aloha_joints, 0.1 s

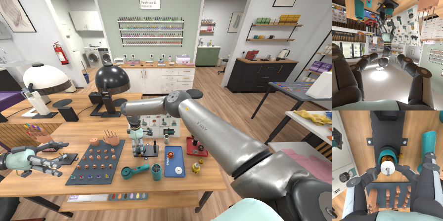R joints 95 0 -126 53 -63 25 -15, 644 -59 101, -2 0 -100, -96 29 2, 25, tips 0 -22 143, 23 85 143, 0 21 146, -23 85 143. L joints 81 71 -92 88 -31 55 -38, 583 266 293, 17 -93 -34, 98 17 0, 44, tips 0 31 145, 23 -101 131, 0 -30 147, -23 -101 131. Torso joints 767. Base. Head -24 36. Camera 135 -33 729, 74 -32 -59, -40 -92 0
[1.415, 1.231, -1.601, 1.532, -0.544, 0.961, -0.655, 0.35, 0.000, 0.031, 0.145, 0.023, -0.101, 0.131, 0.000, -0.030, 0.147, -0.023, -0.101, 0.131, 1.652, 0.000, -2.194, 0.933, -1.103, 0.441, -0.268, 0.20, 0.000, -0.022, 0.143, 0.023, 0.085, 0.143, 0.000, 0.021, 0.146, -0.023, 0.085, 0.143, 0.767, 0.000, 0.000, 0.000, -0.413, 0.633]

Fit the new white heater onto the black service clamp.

[1.416, 1.232, -1.601, 1.533, -0.544, 0.960, -0.655, 0.35, 0.000, 0.031, 0.145, 0.023, -0.103, 0.128, 0.000, -0.030, 0.147, -0.023, -0.103, 0.129, 1.651, -0.001, -2.195, 0.933, -1.102, 0.440, -0.268, 0.19, 0.000, -0.022, 0.143, 0.023, 0.085, 0.143, 0.000, 0.020, 0.146, -0.023, 0.085, 0.143, 0.767, 0.000, 0.000, 0.000, -0.410, 0.633]
